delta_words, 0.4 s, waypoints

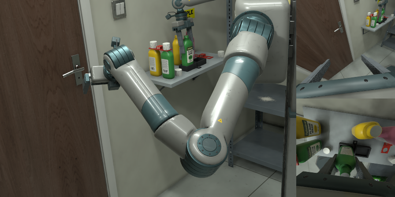R 167 569 2057, 12 98 -13, 70 1 71, 68. L -183 441 1204, -30 58 76, 95 11 29, 128. Base. Camera 682, -3 38 93, 100 9 0

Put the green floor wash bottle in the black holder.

R down 10 tipaway 1 close 10 L right 0 tipaway 0 B500500500
